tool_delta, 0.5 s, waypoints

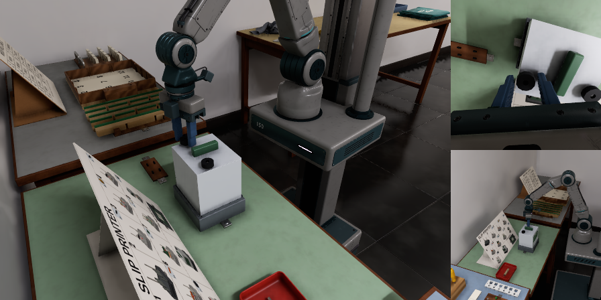R -113 415 686, -1 100 0, 78 0 -63, 37. Base. Camera 610, -1 55 83, 100 2 0

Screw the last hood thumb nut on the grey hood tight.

R500500501499500369500 B500500500
